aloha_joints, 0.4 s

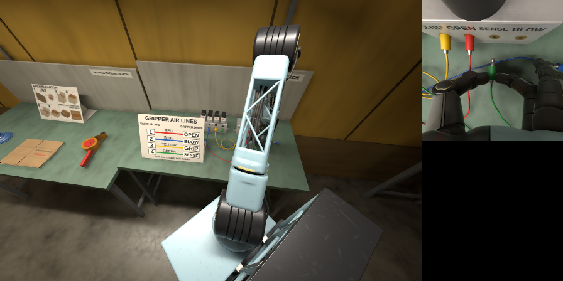R joints 53 43 -13 120 98 19 -19, 392 -553 864, 32 -22 -92, -72 -69 -9, 9, tips 0 -18 158, 30 93 177, 0 14 160, -30 93 177. Torso joints 560. Base. Camera 1 155 1708, 52 -41 -75, -62 -78 0
[0.920, 0.742, -0.227, 2.095, 1.713, 0.329, -0.329, 0.06, 0.000, -0.018, 0.158, 0.030, 0.093, 0.177, 0.000, 0.014, 0.160, -0.030, 0.093, 0.177, 0.560, 0.000, 0.000, 0.000]

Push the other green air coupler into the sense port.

[0.913, 0.756, -0.216, 2.052, 1.674, 0.302, -0.231, 0.00, 0.000, -0.010, 0.154, 0.030, 0.094, 0.177, 0.000, 0.001, 0.153, -0.030, 0.094, 0.176, 0.560, 0.000, 0.000, 0.000]
